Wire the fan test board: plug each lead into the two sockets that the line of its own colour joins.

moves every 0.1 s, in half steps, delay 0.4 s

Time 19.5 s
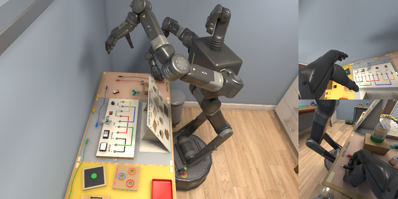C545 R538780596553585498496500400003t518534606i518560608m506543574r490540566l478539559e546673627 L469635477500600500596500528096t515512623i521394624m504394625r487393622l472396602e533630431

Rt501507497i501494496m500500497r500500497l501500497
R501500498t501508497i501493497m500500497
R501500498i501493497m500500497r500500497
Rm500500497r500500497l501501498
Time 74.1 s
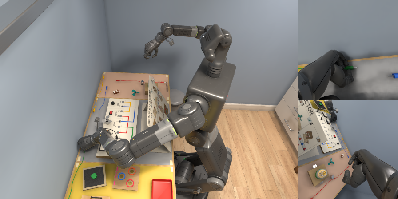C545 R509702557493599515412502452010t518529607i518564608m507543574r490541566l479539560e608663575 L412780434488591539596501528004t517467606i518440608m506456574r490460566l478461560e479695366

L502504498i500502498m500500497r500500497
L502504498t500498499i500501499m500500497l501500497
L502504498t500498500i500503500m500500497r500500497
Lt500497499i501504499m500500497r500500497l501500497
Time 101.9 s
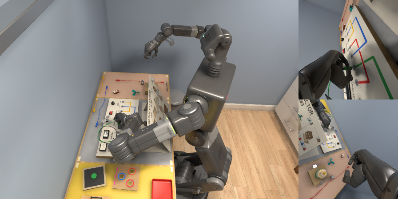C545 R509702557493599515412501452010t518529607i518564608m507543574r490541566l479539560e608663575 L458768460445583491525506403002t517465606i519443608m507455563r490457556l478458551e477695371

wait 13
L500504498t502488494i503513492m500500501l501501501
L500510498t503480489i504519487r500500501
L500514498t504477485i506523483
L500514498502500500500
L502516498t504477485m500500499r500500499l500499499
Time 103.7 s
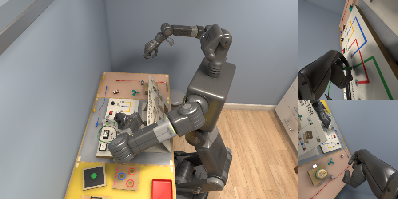C545 R509702557493599515412501452010t518529607i518564608m507543574r490541566l479539560e608663575 L458768460445583491525506403002t517465606i518443608m507455563r490457556l478458551e477695371

L502518496500500500500
L500518496500500500500
L500520496
L500520498
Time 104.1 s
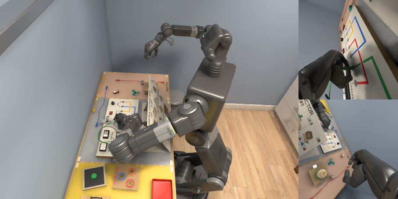C545 R509702557493599515412501452010t518529607i518564608m507543574r490541566l479539560e608663575 L458770461444583492524508403001t516465605i518443608m507455564r490457557l478459552e478696371

L500520496
L500516496
L500518496
hold
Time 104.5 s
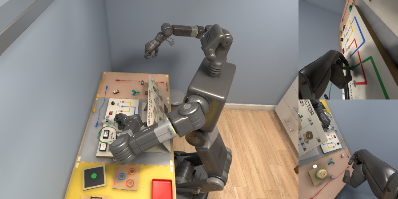C545 R510702557493599515412501452010t518529607i518564608m507543574r490541566l479539560e608663575 L458770461444582493524508403001t515464605i518443609m507455563r490457556l478458551e478697371

L500520496
L500522496
L500524496
hold
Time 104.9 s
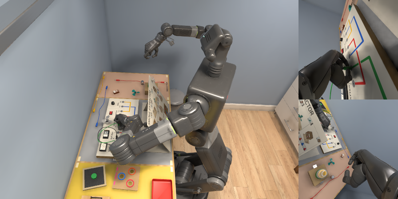C545 R510702557493599515412501452010t518529607i518564608m507543574r490541566l479539560e608663575 L458771461443582493524508403001t515464605i518443609m507455562r490457556l478458551e478697371

hold
L498494498t505478487i505523483
L498490496t504485492i503515489m500500502r500501502l500501501
L498490496t502498500i501502496m500501509r500502507l501502505
L500488496502500500500t501506501i499494498m500500508r500502506l501503507
L498466496508506492500t501507501i499493498m499499509r500502508l501502507
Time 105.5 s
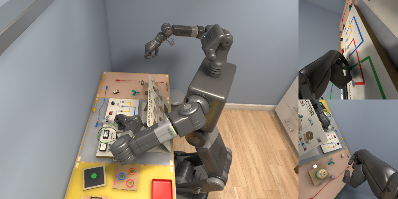C545 R510702557493599515412501452010t518529607i518564608m507543574r490541566l479539560e608663575 L458771460444582493524509403001t515464605i518443609m507455562r490457556l478458551e478697371

L494444496513512484500t500507501i498493500m499500509
L486434494517514475500t500503500i499497500m499500508r500500502
L478434497515510473500m500501502r500500501l500500501e491430466
L474430499507500478500t500499499i500501500
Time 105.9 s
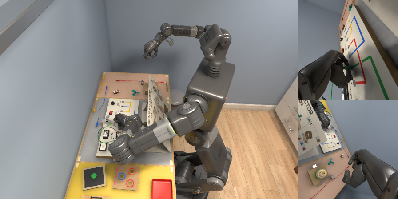C545 R509702558493599515412501453010t518529607i518564608m507543574r490541566l479539560e608663575 L458769460445583494524508403004t518467606i518440607m507456569r490459562l479461556e478695368

L476434503496488486500r500500501
L482438503484478495500m500500499
L484438501478476499500m500500499
L486438496480482495500
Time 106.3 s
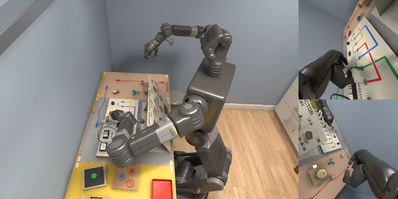C545 R509702557493599515412501452010t518529607i518564608m507543574r490541566l479539560e608663575 L455756460460591507518515403011t518471607i517435608m506456576r490460565l479461559e476681361

L486440490484490491500
L485440484492498486500e500450492
L487440480502506486500e507452476
L487438476512512486500
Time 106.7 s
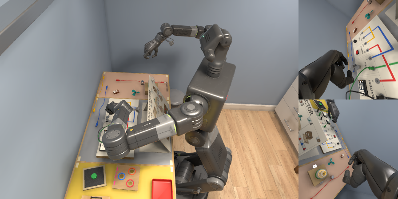C545 R509702557493599515412502452010t518529607i518564608m507543574r490541566l479539560e608663575 L451743460464593491533503406010t518470606i518436608m506456575r490460566l479461559e473671367

L489438474518514485500
L491432476518512489500
L493436478514508494500
L498458488508504498500
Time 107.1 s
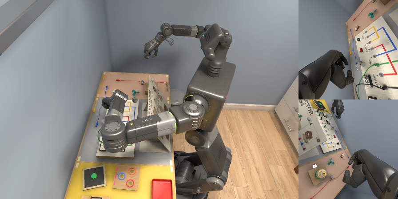C545 R509702557493599515412502452010t518529607i518564608m507543574r490541566l479539560e608663575 L448730457473595487532497405009t518470606i518436608m506456574r490460566l479461559e474662362

L500484496504502498500
hold
hold
hold
